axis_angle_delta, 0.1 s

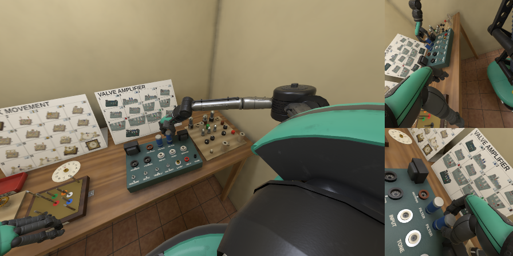R 510 -235 117, 0 1 -100, 94 34 0, 22, tips 15 28 124, 24 66 125, 6 65 125, -10 43 56, -22 42 51. L 316 243 163, 0 0 -100, -26 97 0, 96, tips 15 12 123, 21 -106 124, 4 -106 125, -13 -107 122, -28 -104 102. Base. Head -37 42. Camera 74 -50 588, 58 -45 -68, -60 -80 1

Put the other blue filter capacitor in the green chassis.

right position: 0.0 0.0 -1.0; gripper: 0.8; thumb: 0.2 1.7 -0.5; index: -0.1 -0.9 -0.2; middle: 0.0 -0.9 -0.3; ring: 0.0 -0.1 0.0; little: 0.0 0.0 0.0
left position: 0.0 0.0 0.0
